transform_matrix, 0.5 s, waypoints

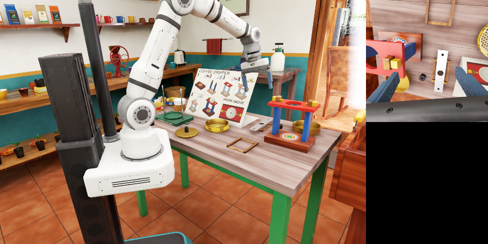R 595 167 232, 14 -16 -98, -71 67 -21, 99. Base. Camera 127 -784 477, 11 93 -36, 99 -15 -6
matrix: -0.690 -0.710 0.143 0.595 -0.724 0.672 -0.156 0.167 0.015 -0.211 -0.977 0.232; gripper: 0.099
base: 0.000 0.000 0.000

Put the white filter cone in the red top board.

matrix: -0.424 -0.898 0.115 0.471 -0.905 0.416 -0.087 0.323 0.030 -0.141 -0.990 0.220; gripper: 0.100
